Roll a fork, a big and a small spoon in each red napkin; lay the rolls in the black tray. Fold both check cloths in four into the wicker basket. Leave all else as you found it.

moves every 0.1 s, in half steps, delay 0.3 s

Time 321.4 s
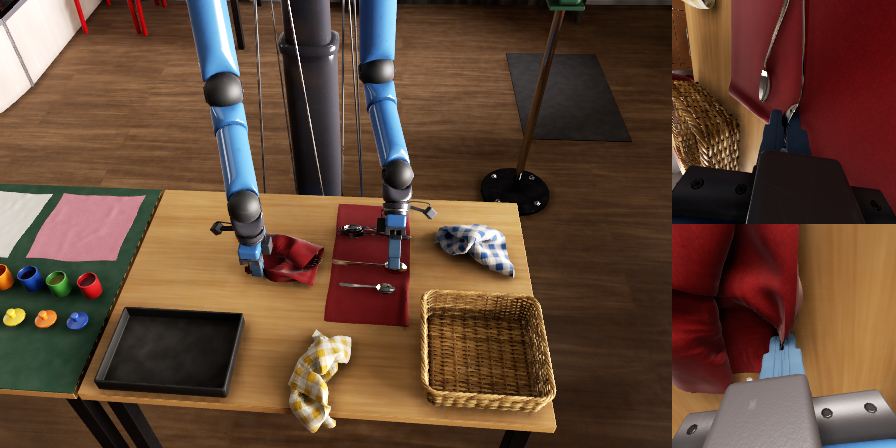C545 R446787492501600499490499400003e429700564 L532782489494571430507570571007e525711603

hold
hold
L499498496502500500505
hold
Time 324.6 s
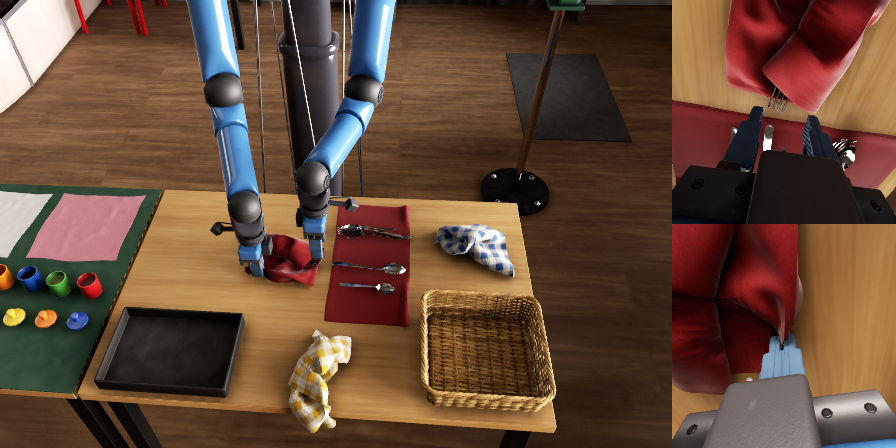C545 R446787492501600499491500400003e429700564 L484774500500600500510500600046e516707573

L500502498
L500504498500506500500
L499508496500512500500
L501514494500518500500
L500518492500524500497
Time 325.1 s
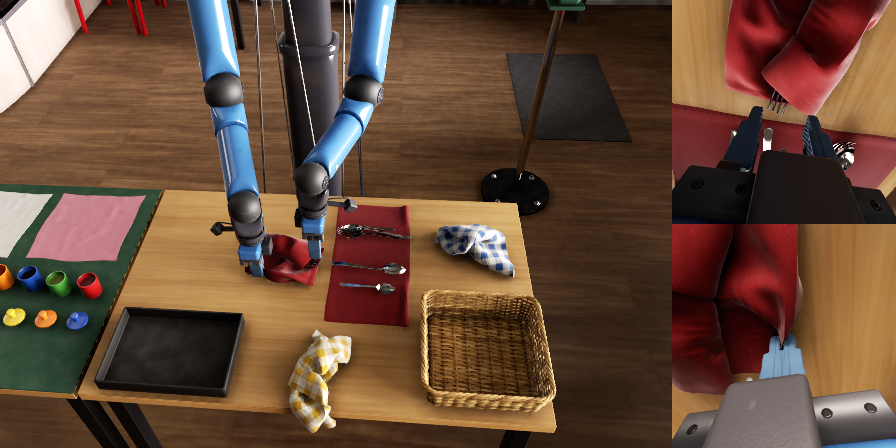C545 R446787492501600499490499400003e429700564 L484774500500600500510500600046e515707573

L500520492500526500500
L501522494500524500500
L501526496500520500500
L499532496500514500500
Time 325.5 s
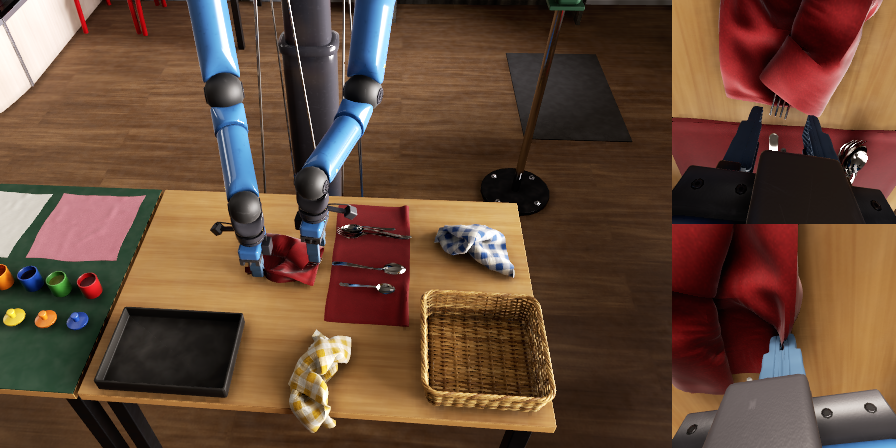C545 R446787492501600499490499400003e429700564 L484778498500600500526500597046e515707571

L499530496500508500500
L500522498
L500512500
L500502500500500500497
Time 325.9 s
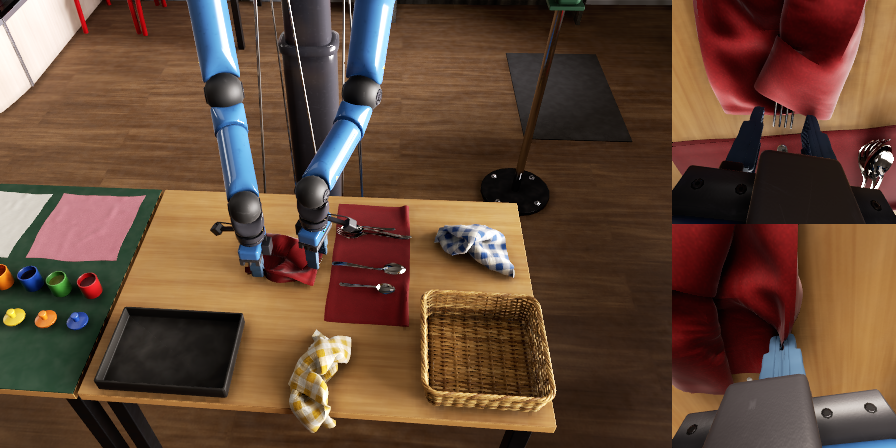C545 R446787492501600499490499400003e429700564 L484784498500600500539500592043e514706568

L500500500500500500509
L500500500500500500490
L500500500500500500490
L500500500500500500490
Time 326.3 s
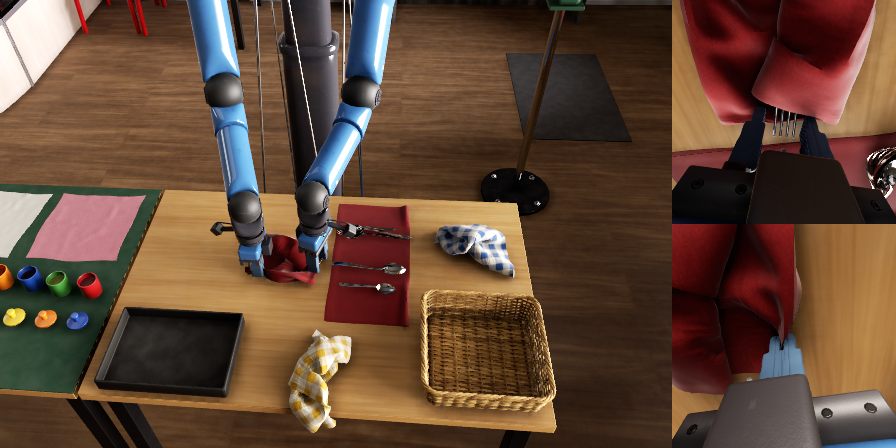C545 R446787492501600499490500400003e429700564 L484786497500600500539500592040e514706568

L500500500500500500490
L500500500500500500490
L500502500500500500490
L500500498500498500490
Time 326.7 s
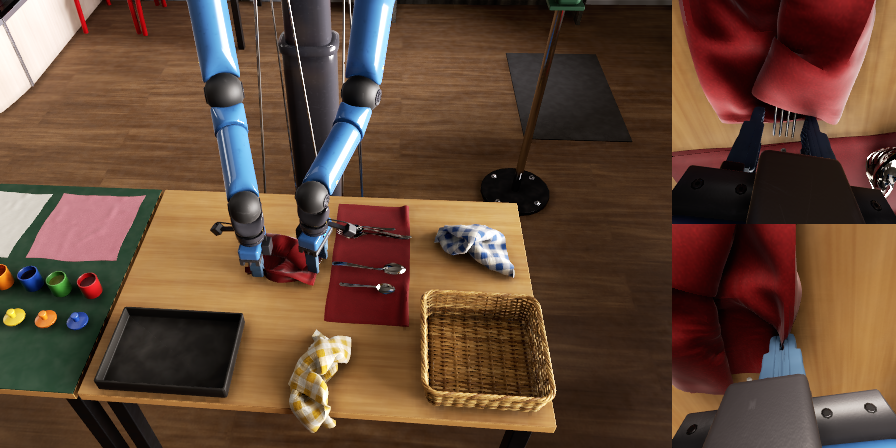C545 R446787492501600499490500400003e429700564 L484786498500600500539500592034e514706568

L500500498500498500490
L500500500500500500490
L500500500500502500490
L500500500500500500490
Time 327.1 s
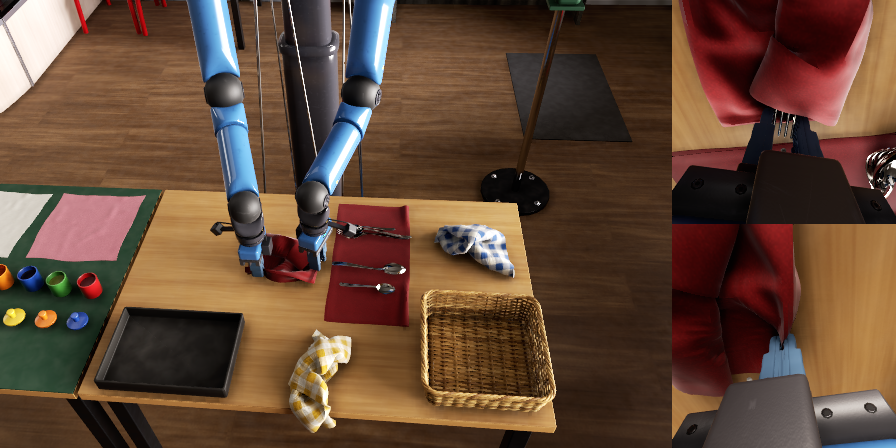C545 R446787492501600499490499400003e429700564 L484786497500600500539500592024e514706568

hold
hold
hold
hold
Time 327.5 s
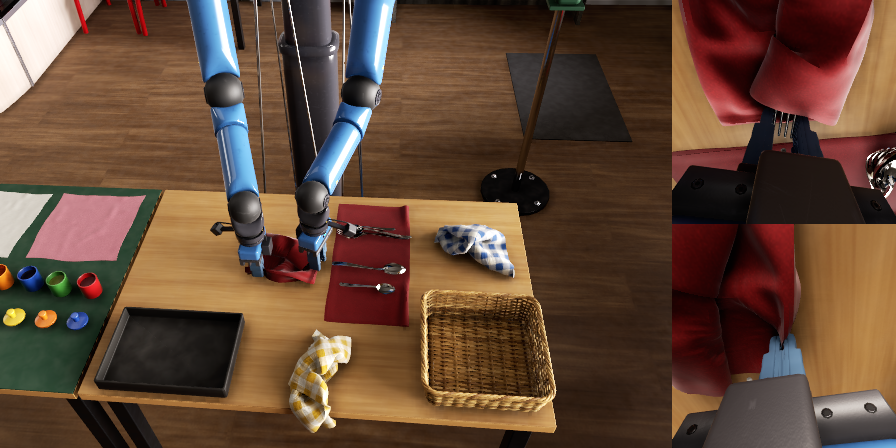C545 R446787492501600499490500400003e429700564 L484786498500600500539500592024e514706568

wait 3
L500500498
hold
L500500498
L500500498
hold
hold
L509492496
L521482493500498500500
L537476491500494502500
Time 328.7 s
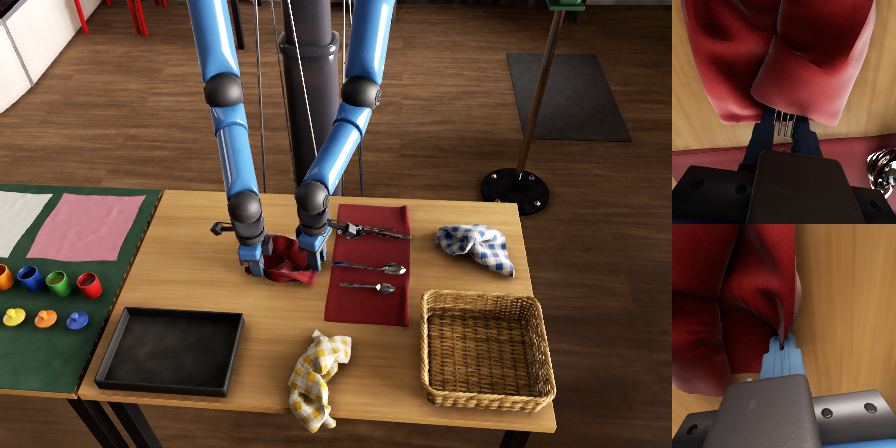C545 R446787492501600499490500400003e429700564 L484786497500600500539500592023e514706568

L551476490500492500500
L558482492500490500500
L561490498500488500500
L562494502502488500500
